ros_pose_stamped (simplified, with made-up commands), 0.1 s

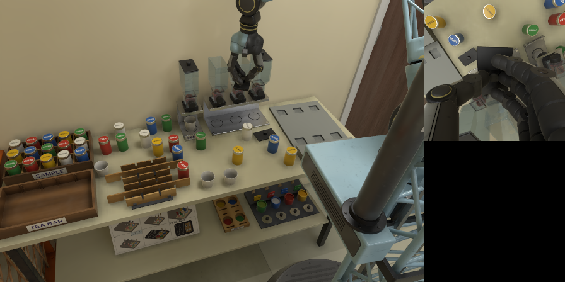R 632 273 333, 0 2 -100, 40 92 2, 12, tips 0 -19 176, 30 4 177, 0 16 179, -30 4 176. Base. Camera -402 600 962, 73 -15 -66, -19 -98 1
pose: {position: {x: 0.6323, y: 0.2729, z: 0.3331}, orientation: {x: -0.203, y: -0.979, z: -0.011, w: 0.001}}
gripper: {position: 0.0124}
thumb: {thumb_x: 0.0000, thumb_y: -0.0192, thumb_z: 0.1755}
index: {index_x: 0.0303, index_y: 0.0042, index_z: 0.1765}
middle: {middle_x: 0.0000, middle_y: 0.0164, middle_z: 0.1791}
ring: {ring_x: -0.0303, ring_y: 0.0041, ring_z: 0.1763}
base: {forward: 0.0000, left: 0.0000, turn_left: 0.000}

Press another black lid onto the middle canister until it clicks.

pose: {position: {x: 0.6719, y: 0.2506, z: 0.3742}, orientation: {x: -0.114, y: -0.993, z: -0.016, w: 0.007}}
gripper: {position: 0.0000}
thumb: {thumb_x: 0.0000, thumb_y: -0.0118, thumb_z: 0.1729}
index: {index_x: 0.0303, index_y: 0.0044, index_z: 0.1765}
middle: {middle_x: 0.0000, middle_y: 0.0060, middle_z: 0.1754}
ring: {ring_x: -0.0303, ring_y: 0.0035, ring_z: 0.1763}
base: {forward: 0.0002, left: 0.0000, turn_left: 0.000}
